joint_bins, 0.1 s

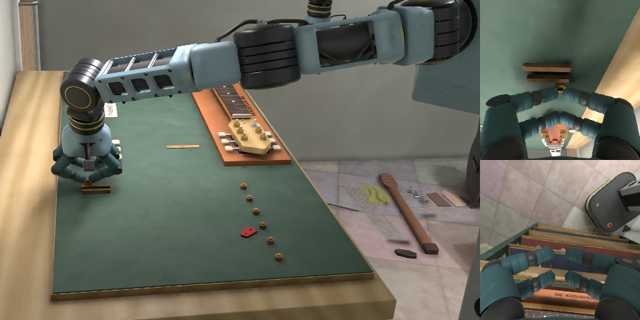R joints 112 55 -122 104 -81 74 83, 474 -264 102, 0 0 -100, -78 63 0, 13, tips 19 -15 109, 19 15 109, -19 14 109, -19 -14 109. L joints 80 54 -100 44 -60 62 24, 590 465 23, 26 -27 -93, 73 69 0, 4, tips 19 10 108, 19 -10 109, -19 -6 108, -19 6 107. Torso joints 722. Base. Camera -195 1331 574, 44 -81 -40, -86 -50 7

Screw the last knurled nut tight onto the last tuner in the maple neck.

128 128 128 128 128 128 128 30 128 128 128 128 128 128 128 128 128 128 128 128 136 137 125 152 119 125 148 0 128 129 129 128 127 129 128 127 128 128 129 129 128 128 128 128
